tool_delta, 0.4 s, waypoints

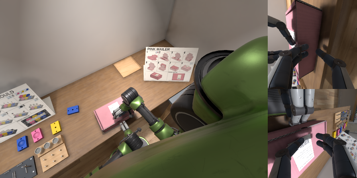R -114 784 235, -61 72 -33, -63 -69 -35, 32, tips 0 -31 149, 12 18 147, -12 18 147. L -72 847 181, -42 57 70, 29 82 -49, 19, tips 0 18 146, 12 -18 147, -12 -18 148. Base. Camera 901, 0 87 50, 100 0 0

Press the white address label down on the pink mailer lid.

R500500499500500500492t500511498i500501501m500500500 L501500499500500500499t500501500i500502500m500502500 B500500500
